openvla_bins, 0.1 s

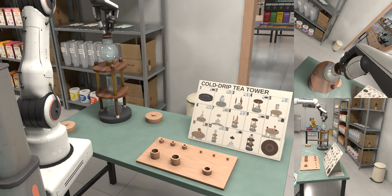R -217 -354 1429, 7 92 40, 55 -36 75, 7, tips 22 53 177, 33 82 178, 9 80 178, -15 61 80, -31 59 72. Camera 731, -5 -92 -39

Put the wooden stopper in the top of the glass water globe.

128 130 129 128 128 128 0 128 128 128 128 128 128 128 128 128 128 128 128 128 128 128
